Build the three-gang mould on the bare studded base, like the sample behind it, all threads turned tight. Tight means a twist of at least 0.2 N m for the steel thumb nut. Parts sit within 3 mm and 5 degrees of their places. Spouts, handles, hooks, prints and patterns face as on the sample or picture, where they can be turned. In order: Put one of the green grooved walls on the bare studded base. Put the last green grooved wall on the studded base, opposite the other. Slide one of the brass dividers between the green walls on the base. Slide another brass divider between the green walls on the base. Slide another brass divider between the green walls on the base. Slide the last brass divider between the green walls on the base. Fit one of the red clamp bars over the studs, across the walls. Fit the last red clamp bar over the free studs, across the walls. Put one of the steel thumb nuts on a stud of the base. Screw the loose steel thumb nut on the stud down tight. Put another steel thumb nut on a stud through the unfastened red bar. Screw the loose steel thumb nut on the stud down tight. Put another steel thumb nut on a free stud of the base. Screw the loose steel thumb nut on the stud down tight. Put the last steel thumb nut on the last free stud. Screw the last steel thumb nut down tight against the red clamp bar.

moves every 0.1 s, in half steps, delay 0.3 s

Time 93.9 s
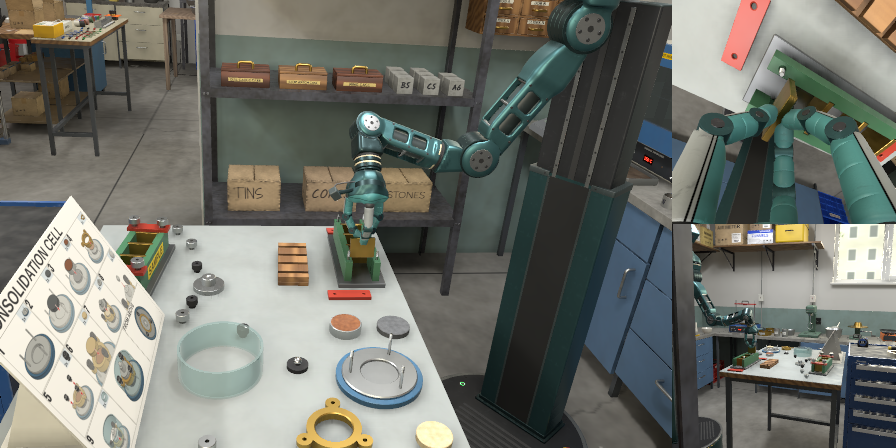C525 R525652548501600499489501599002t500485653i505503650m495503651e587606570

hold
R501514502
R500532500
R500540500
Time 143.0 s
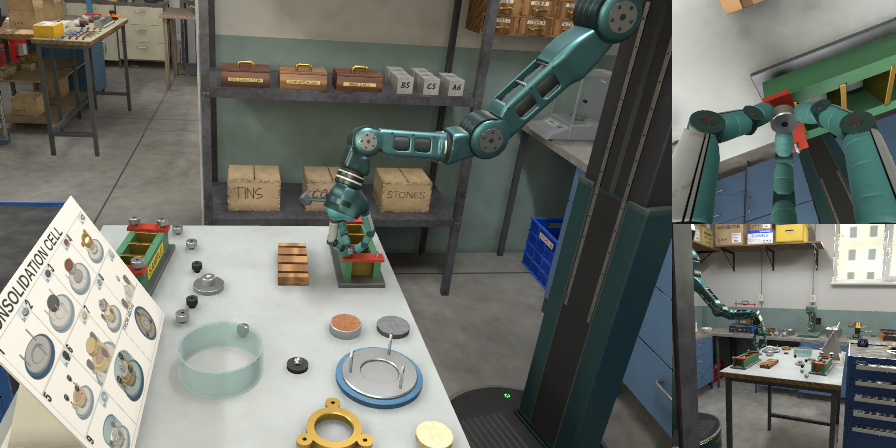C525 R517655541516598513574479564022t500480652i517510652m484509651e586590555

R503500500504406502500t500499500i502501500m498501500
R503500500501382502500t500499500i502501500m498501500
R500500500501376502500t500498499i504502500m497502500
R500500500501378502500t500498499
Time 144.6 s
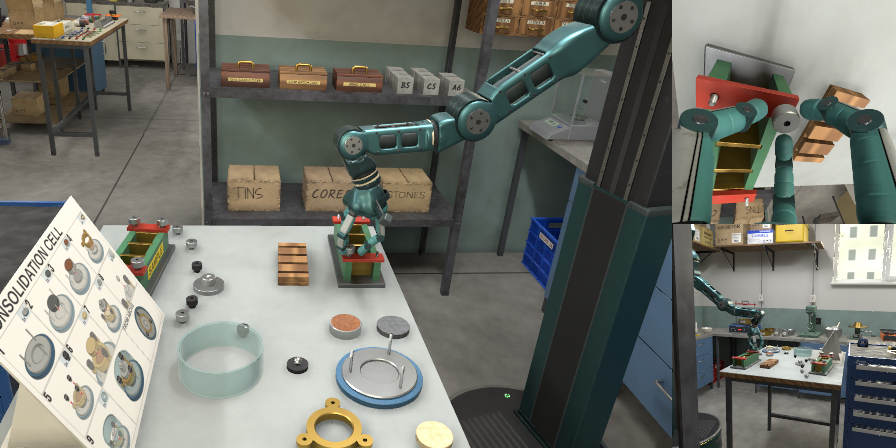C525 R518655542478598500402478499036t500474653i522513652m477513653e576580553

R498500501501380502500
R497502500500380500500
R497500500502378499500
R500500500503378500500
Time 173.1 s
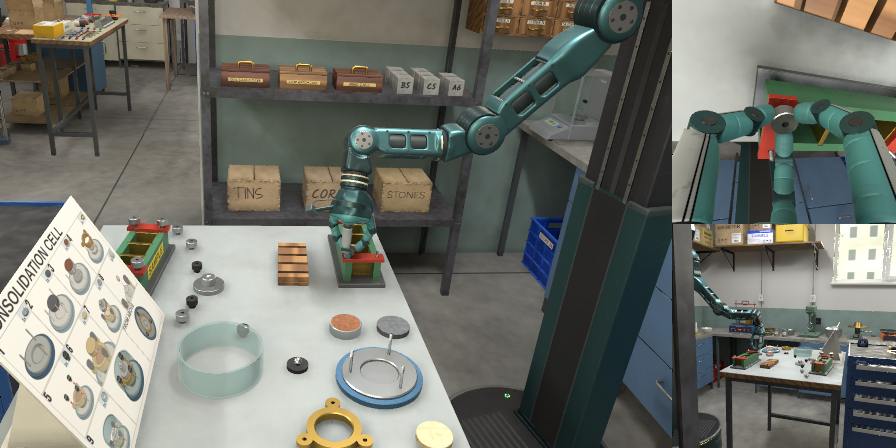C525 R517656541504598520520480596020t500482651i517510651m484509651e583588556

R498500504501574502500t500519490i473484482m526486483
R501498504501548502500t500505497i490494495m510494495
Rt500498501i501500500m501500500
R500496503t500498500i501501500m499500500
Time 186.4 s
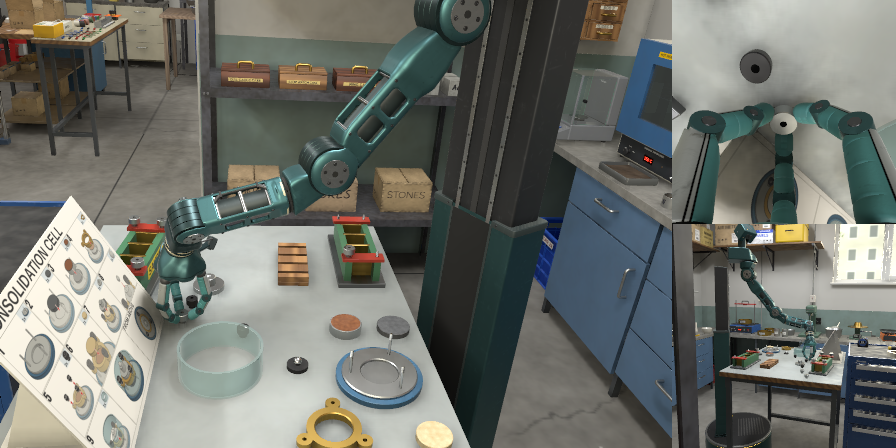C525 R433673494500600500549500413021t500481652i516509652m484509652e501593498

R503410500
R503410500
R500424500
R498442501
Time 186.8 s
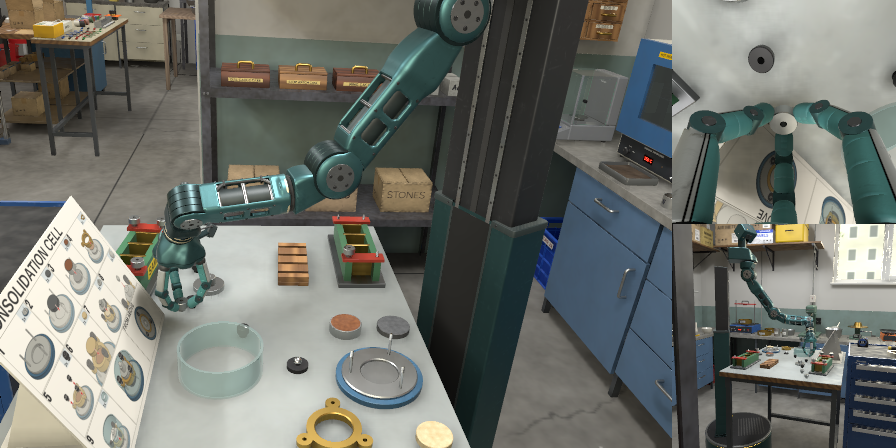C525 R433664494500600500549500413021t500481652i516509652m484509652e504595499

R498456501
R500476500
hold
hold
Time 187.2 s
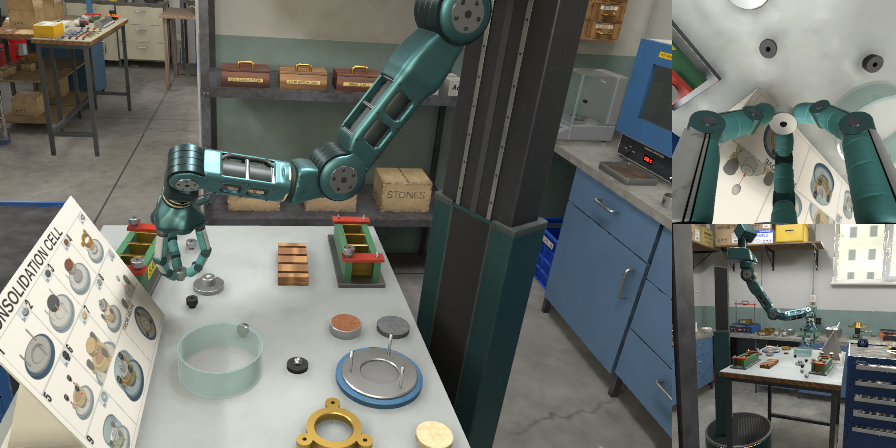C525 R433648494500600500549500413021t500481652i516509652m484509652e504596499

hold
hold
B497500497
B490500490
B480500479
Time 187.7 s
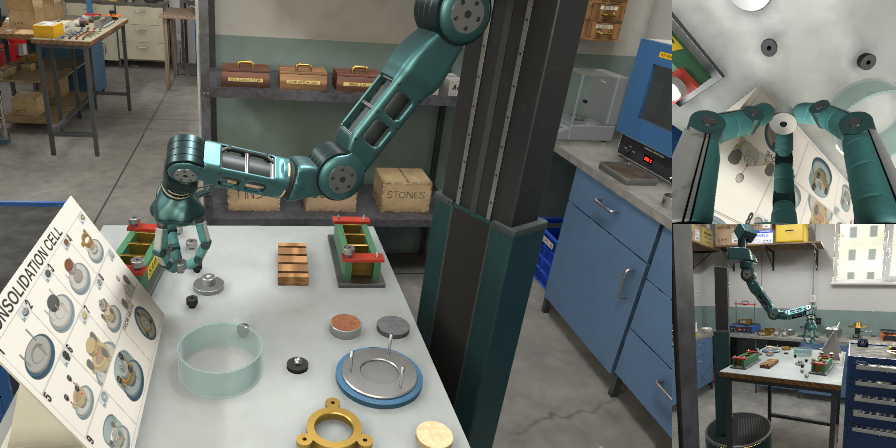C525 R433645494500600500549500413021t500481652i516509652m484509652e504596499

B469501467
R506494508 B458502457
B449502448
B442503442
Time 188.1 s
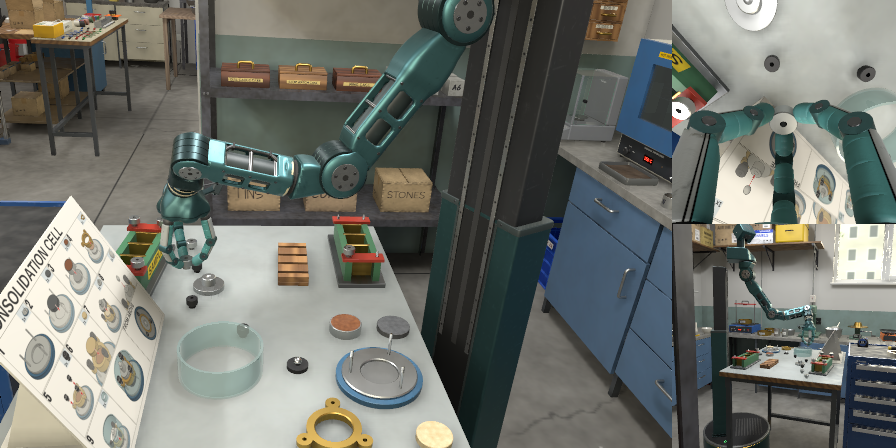C525 R436645502500600500546500411021t500481652i516509652m484509652e507595503

R504498502 B437504436
B434504433
B432504432
B431504431
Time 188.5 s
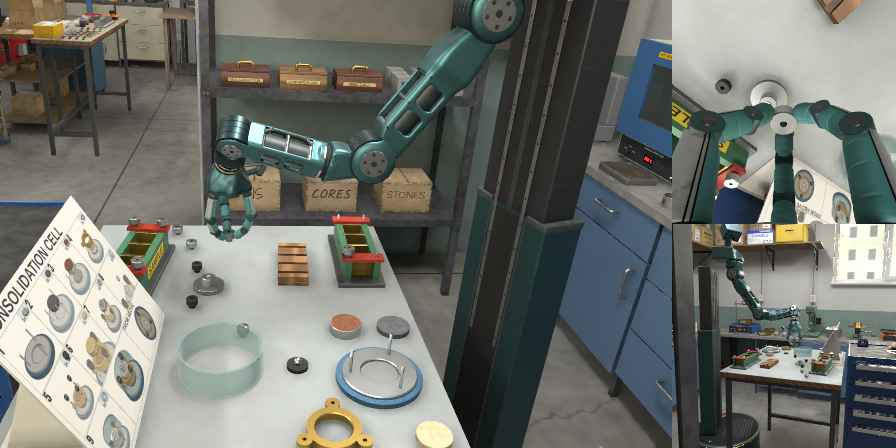C525 R454645535500600500531500405021t500481652i516509652m484509652e522595522

B433504432
B437504435
B443504441
B449503449
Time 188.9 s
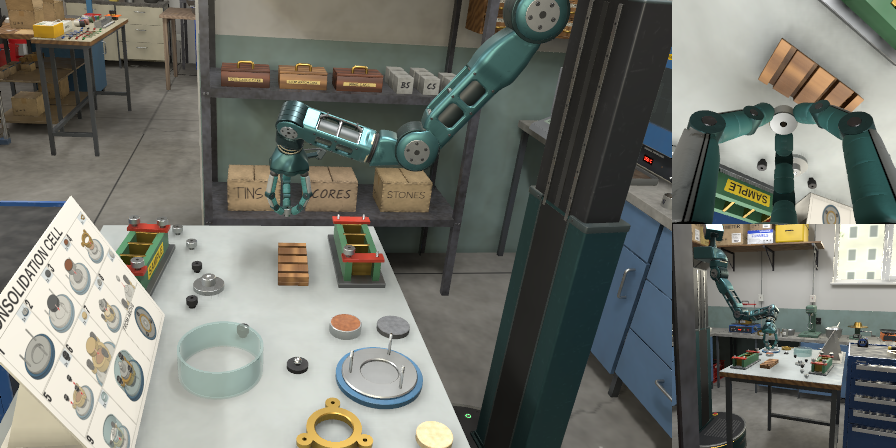C525 R484645571500600500511500401021t500481652i516509652m484509652e548595545

B457502459
R495502496 B467502468
R495502496 B478501478
B489501490
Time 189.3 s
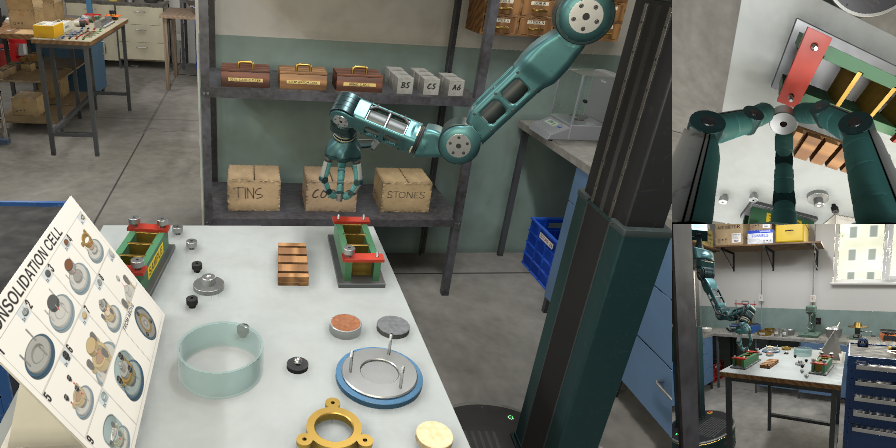C525 R515644596500600500494500400021t500481652i516509652m484509652e574595560

R492502496
hold
hold
hold
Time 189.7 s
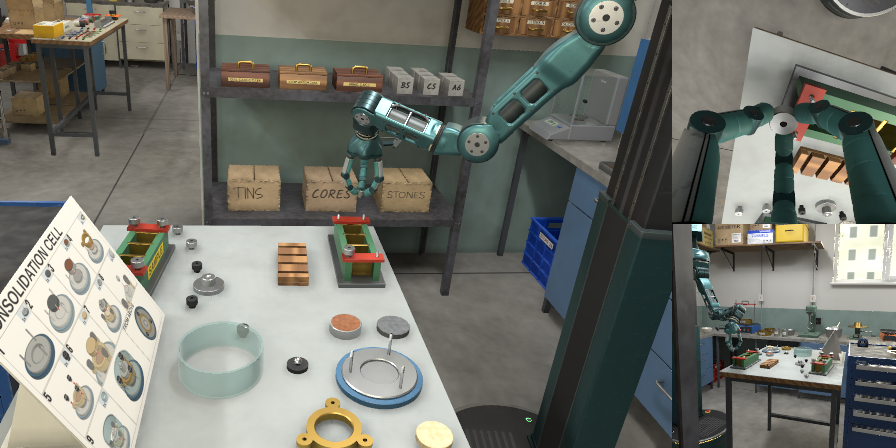C525 R526644603499600500489500401021t500481652i516509652m484509652e585596564

hold
R486494485500492500500i488492494m512492493 B500500500
R464494470500482500500
R448494459500476500500i488492494m512492493
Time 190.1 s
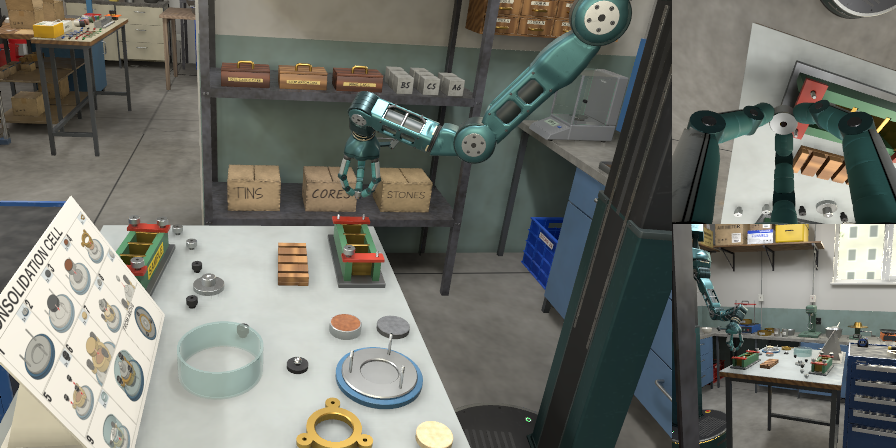C525 R524645602500600500489500401021t500481652i516509652m484509652e585595564

R449498456500476500500i488492494m512492494
R462510467500480500500i488492494m512492494
R478524482498486501500i488492494m512492494
R492532493i489492494
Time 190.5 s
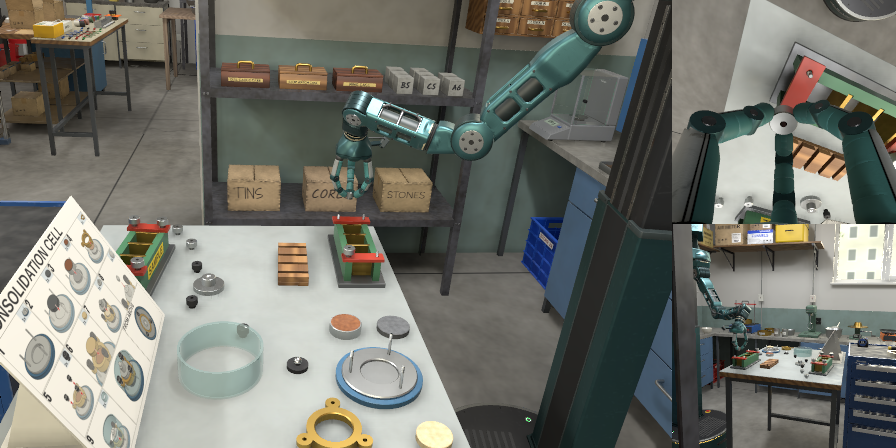C525 R517644596500600500502500400021t500481652i516509652m484509652e581594562

R499532498i489492494m512492493
R500522500501500502500i489492494m512492493
Ri489492494m512492494
Ri488492494m512492494
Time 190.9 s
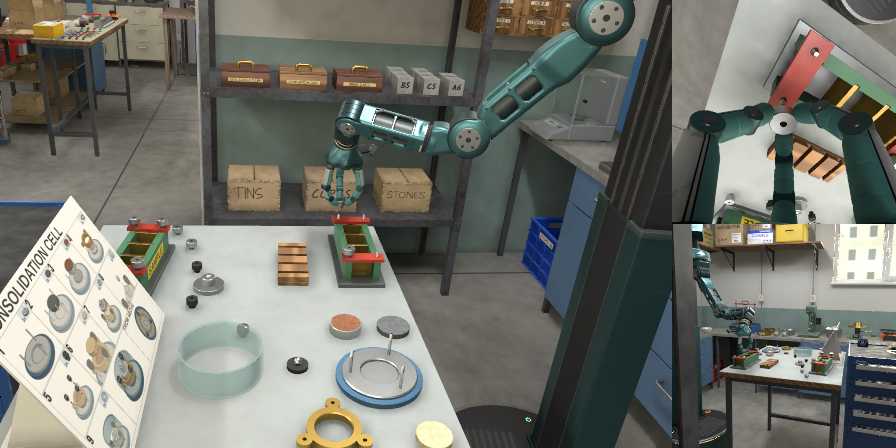C525 R513649592500600499510499401021t500481652i516509652m484509652e579592561

Ri488492494m512492494
Ri489492493m512492493
Ri489492493m512492493
R499504498i489492494m512492493
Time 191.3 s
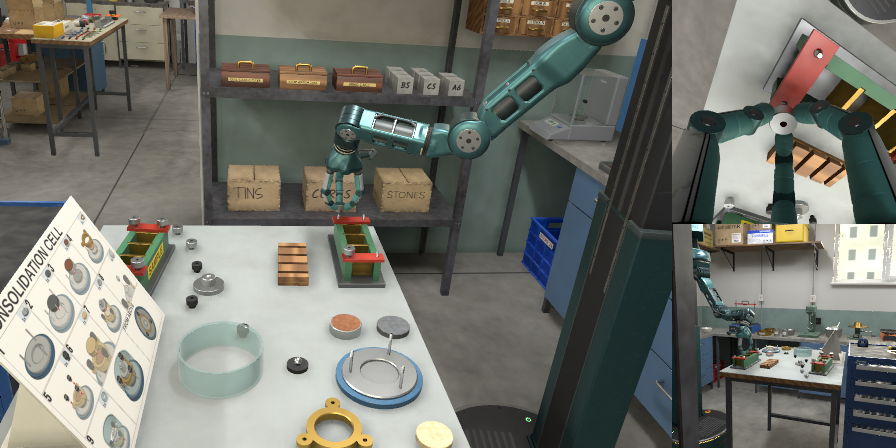C525 R512651592499600500510500401021t500481652i516509652m484509652e579592561

R498514497499500498500i489492494m512492493
R496520498i489492494m512492493
R498520501i489492494m512492493
R500514500i489492494m512492493
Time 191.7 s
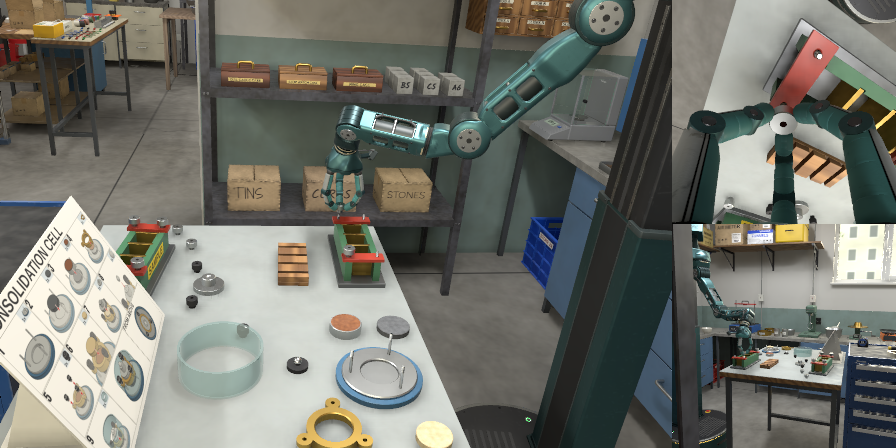C525 R512652592499600500510500401021t500481652i516509652m484509652e579592560

R502506499i489492494m512492493
R502502499i489492494m512492493
Ri489492494m512492493
Ri489492495m512492494
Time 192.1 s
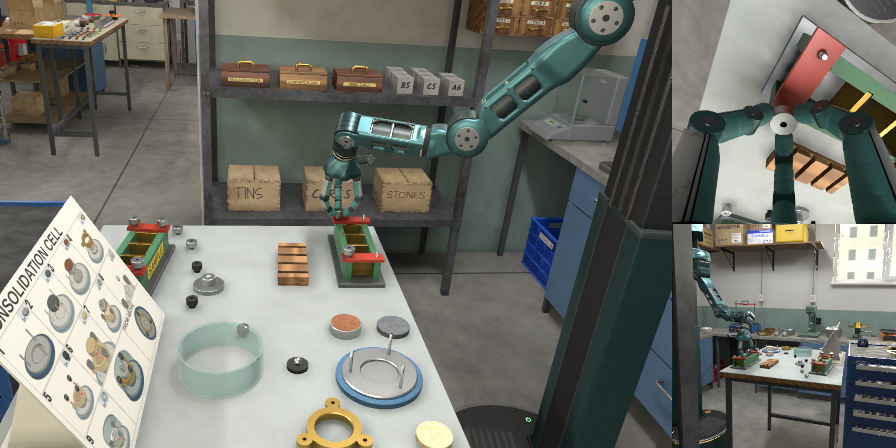C525 R512655592500600500510500401021t500481652i516509652m484509652e578591561

R502502499502522499500t500513494i485489492m516490491
R500502500500558500500t500514493i484489491m517489490
R500502500499580498500i484489491m517489490
R500502500499578498500i484489490m517489490
R500502500499570498500t500512494i486490491m516490491
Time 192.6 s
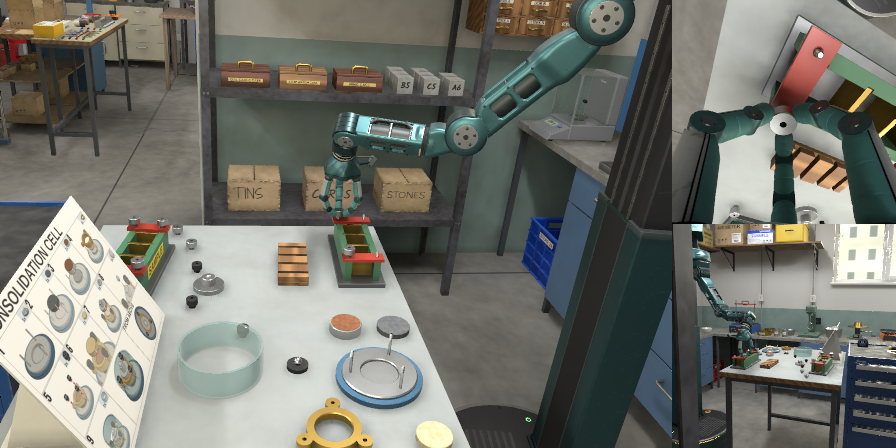C525 R512655592500600500499500400020t500481652i516509652m484509652e577590561

R500502500502548499500t500506498i493495497m507495497
R502500499502522499500t500499500i500500501m500500501
Ri501500500m499501500
Rt500499500i501501500m499501500
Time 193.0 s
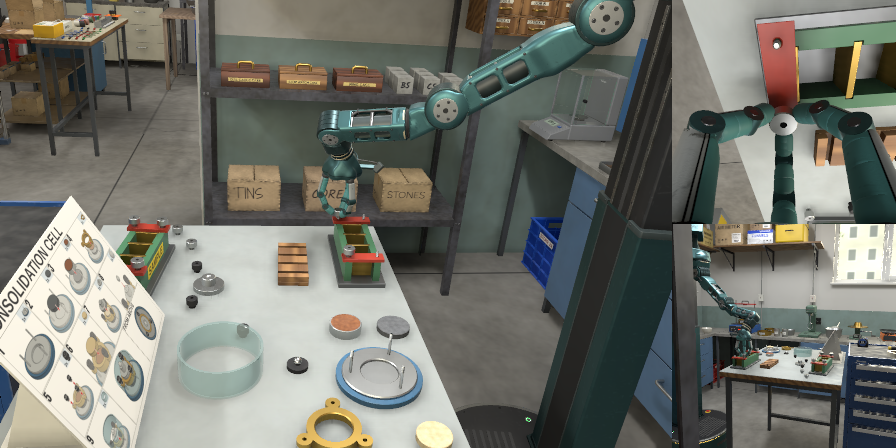C525 R512655592500600499447500415020t500481651i516509652m484509652e565577564

Rt500498499i502501499m499501499
Rt500496500i503502500m497502500
Rt500496500i503502500m497502499
Rt500498500
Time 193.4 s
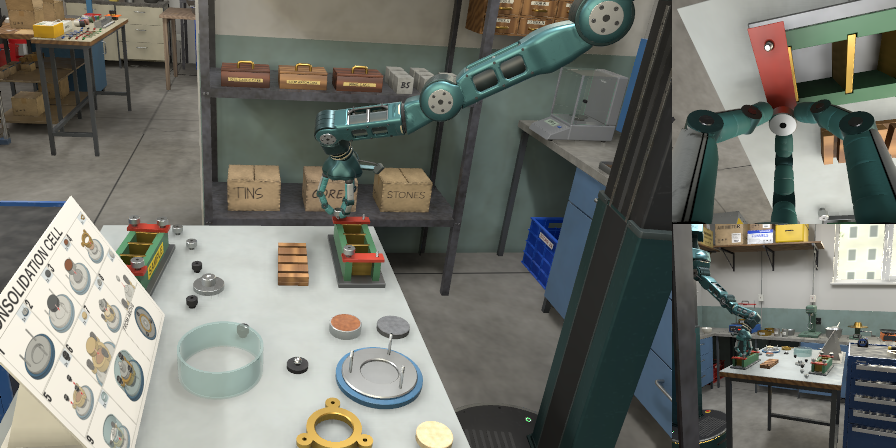C525 R512655592501600500443500418025t500479652i517510652m482511652e562573564

R498500501t500499500i503502500m498501500
hold
Rt500499501m499501501
hold
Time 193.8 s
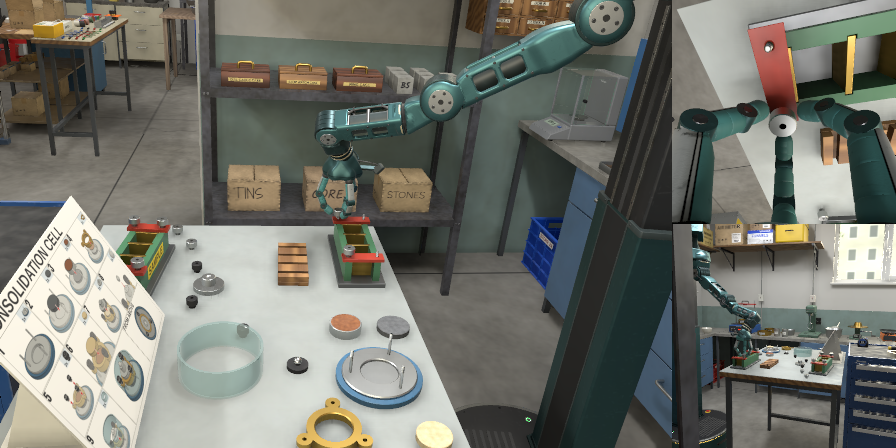C525 R512655592501600500443500418032t500475652i520512652m479512651e562573564

R500498500497484502500t500499501
R501498502492460503500
R504500502491448505500
R502498503489440506500
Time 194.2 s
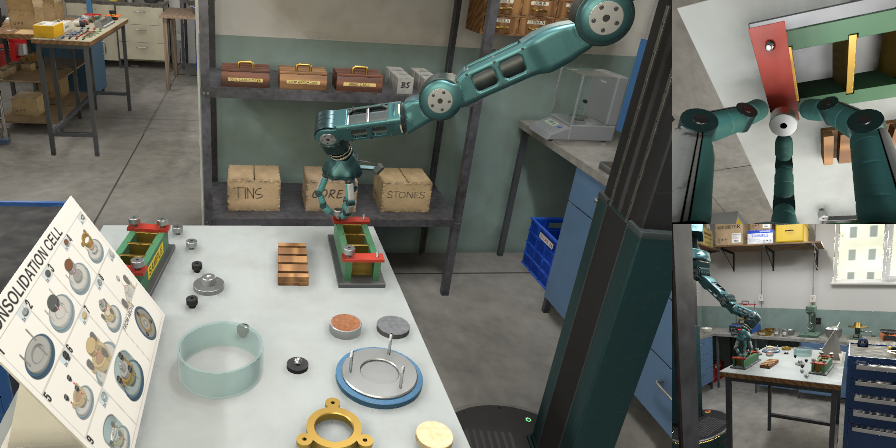C525 R512655592501600500444500417035t500474652i522513652m478513652e561573564

R501500502485424504500
R498500501483408501500
R497500502480400497500
R497500502484396495500t500504500i498499501m503498500
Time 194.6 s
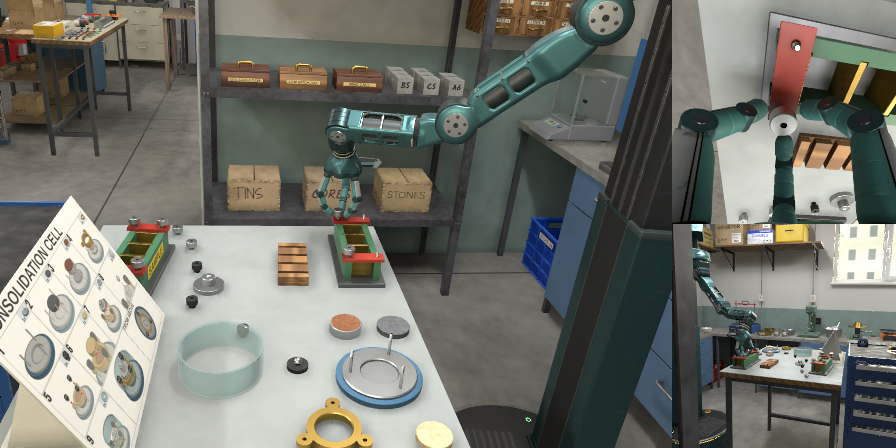C525 R512655592499600492482492402036t500474653i522513652m477513652e572585564

R497500502490396497500t500506500i497498501m504498500
R498500501497408500500t500506500i496498500m504498500
R500502500500444500500t500502499m502499499
R502500499500492500500t500506497i493496496m507496497
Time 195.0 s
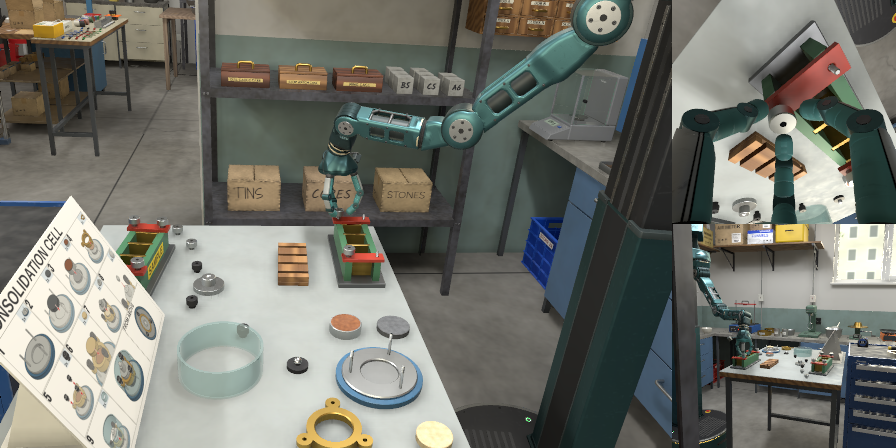C525 R512655592512598482551479417033t500476653i522513653m479512652e577589567

R503500500500552500500t500509496i489493495m511494495
R506500501500598500500
R506500501500618500500t500510496i490494496m511494495
R504500499502620499500t500511495i489493494m513493493
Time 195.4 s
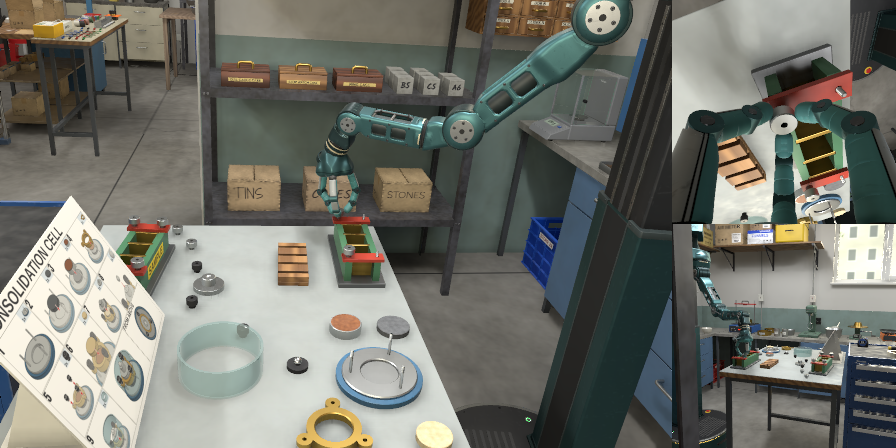C525 R512655592516598485571478433024t500479652i517510651m483510652e578589568

R504500499502620499500t500512495i488493494m514492493
R504500499500620500500t500513494i487492493m515491492
R503500498500622500500i488493493m514491492
R503498498499622498500t500512495m514492493
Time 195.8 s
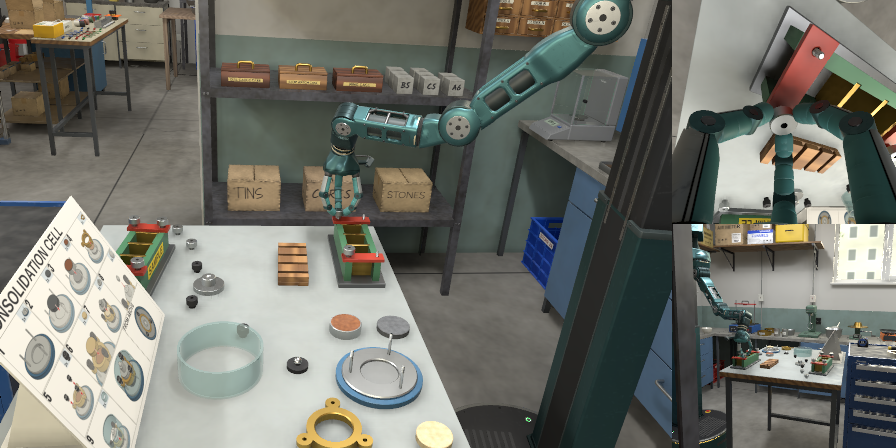C525 R512655592500598479497479402022t500480652i516509651m483510651e575587567

R503498498499622498500t500511495i488493494m513492493
R502498496499620498500
R500498497500620500500
R500498497500620500500
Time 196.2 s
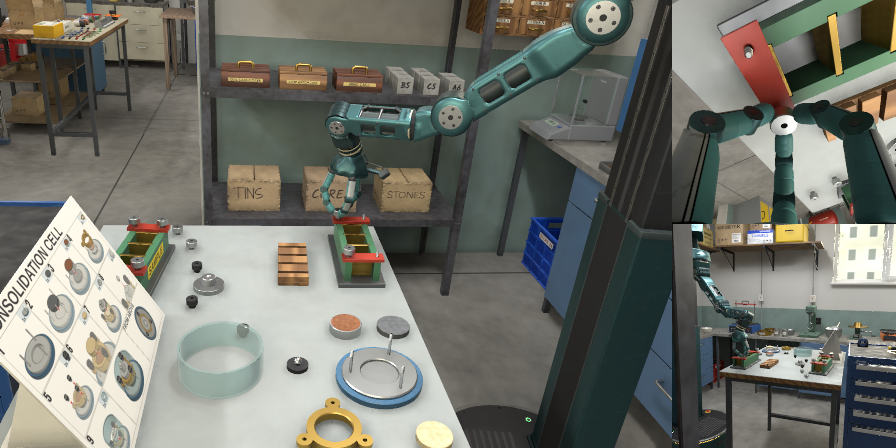C525 R512655592483598487423479440021t500481652i516509651m483510651e570582569

R500498497500620500500i489493494m513492493
R499500498499620498500m513492493
R499500498500620500500m513492493
R499498498500622500500m513492493
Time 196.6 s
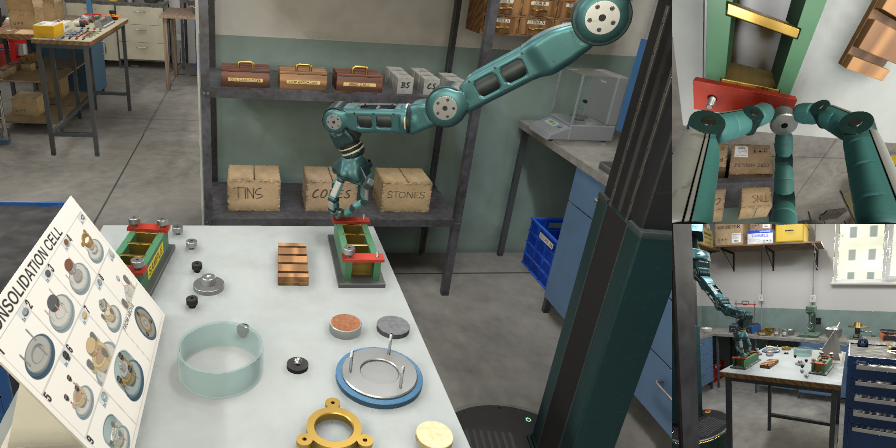C525 R512655592480598505405479522021t500481652i516509651m483510651e567578571

R499498498500622500500
R497500500500622500500
R498500501501620502500
R498498501501622502500
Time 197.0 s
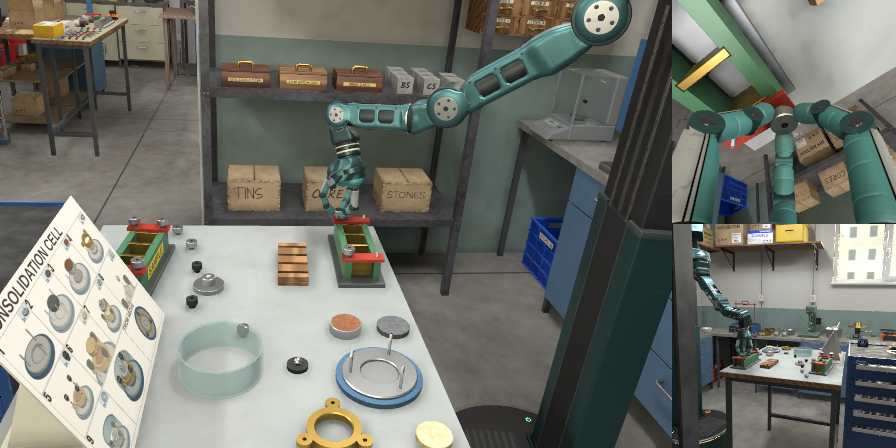C525 R512655592492598519456479587022t500481652i516509651m483510651e569579573

R498498501501622502500
R500500503501620502500
R500500503501622502500
R500498503503622500500
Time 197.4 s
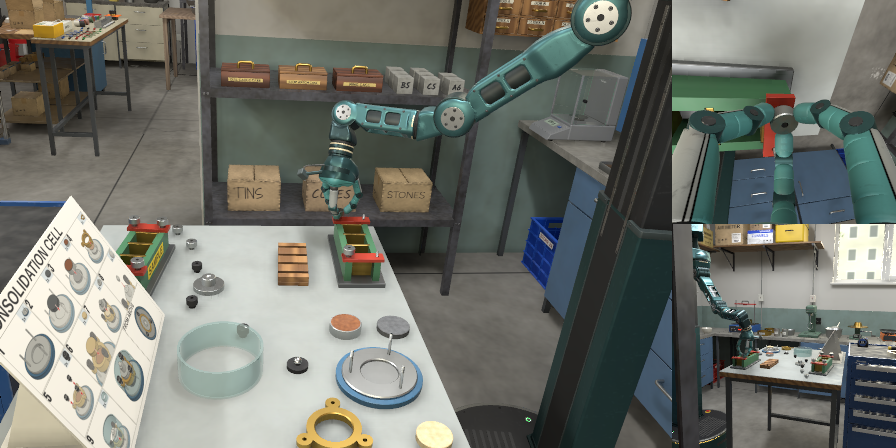C525 R512655592510598519539479590021t500481652i517510651m484509651e573584572

R501500504503622500500
R501500504503612500500t500508497i491495496m509494496
R501498502503570500500t500502499i498499499m503498499
R500498500503516500500t500499500i501500500m499500500
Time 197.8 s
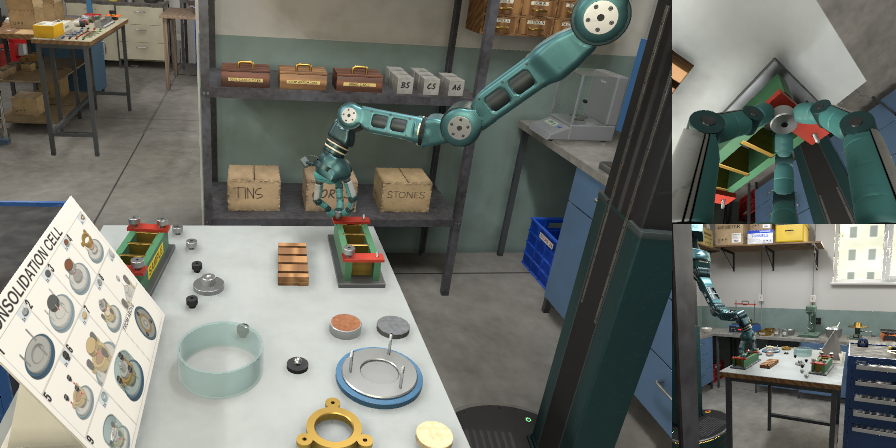C525 R512655592521598505594478527021t500481652i516510651m484509651e577588570

R502500499503452500500t500499500i501501500m499501500
R502500499503404500500t500499500i501501500m498501500
R502500499501382502500t500498500i502501500m498501500
R500500497500378500500t500498499i503502500m497502500
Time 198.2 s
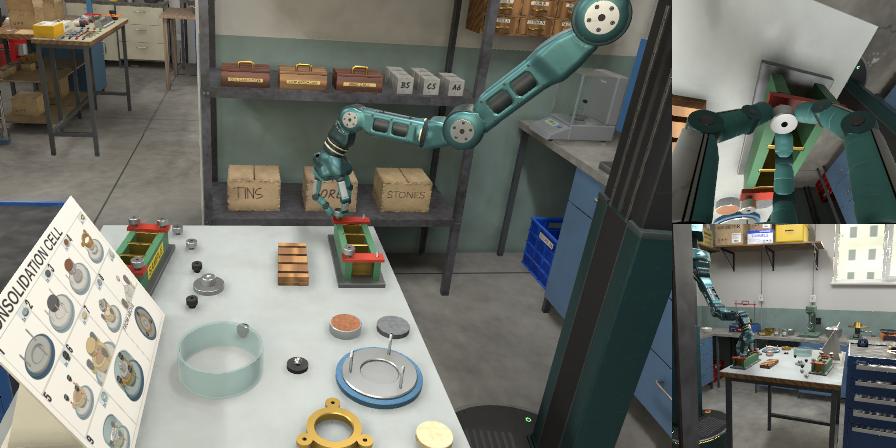C525 R512655592521598497597478492024t500479652i518510652m483510652e578590569

R502500499500378500500t500498499
R502498499498378501500t500498500
R503500500498378501500i501501500m498501500
R501500502500380500500t500499501
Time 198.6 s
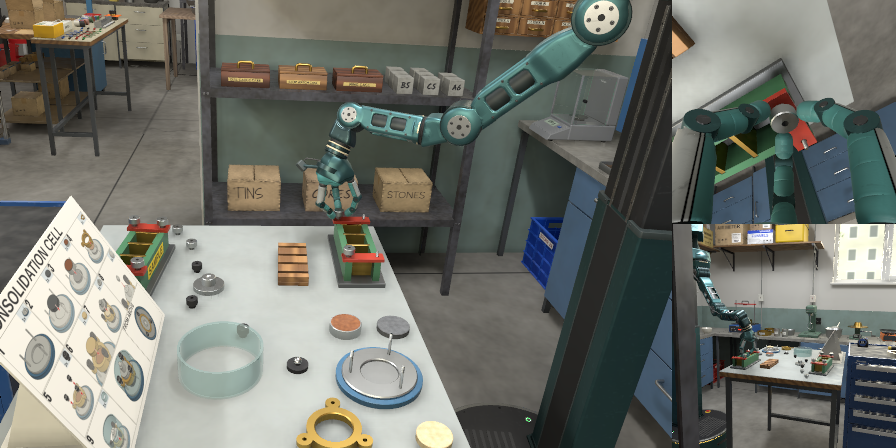C525 R512655592516598515570478568030t500476652i520512652m480511652e577588571

R501500502500380500500t500499501i501501501m498501501
R500498500500378500500
R503500500499378498500t500499500
R503500500499380498500
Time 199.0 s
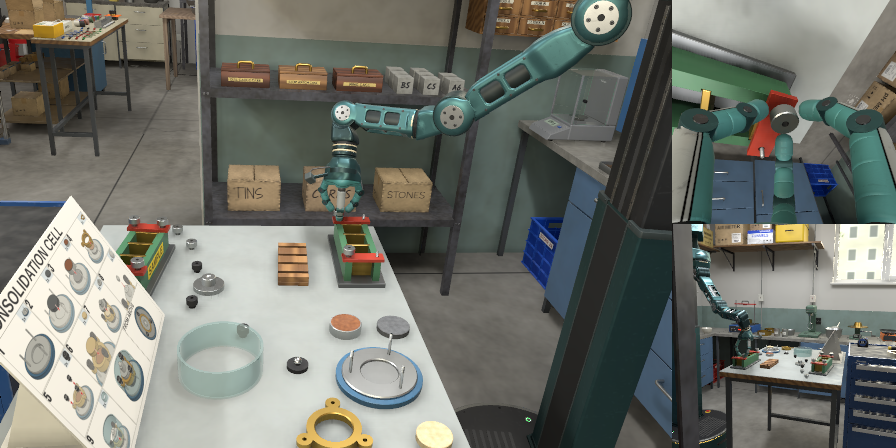C525 R512655592498598521492479597034t500474652i522512652m478513652e573583573

R501498502500380500500
R501498502500378500500
R501500502500380500500
R498500501500380500500
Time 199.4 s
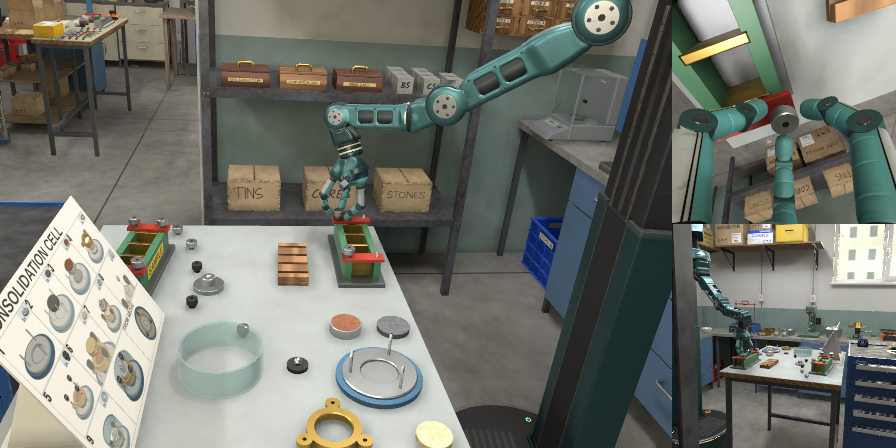C525 R512656592483598512420480556036t500473653i523513653m477513653e568578573

R498500501500378500500
R498500501500378500500
R500500500500380500500
R498500501500380500500
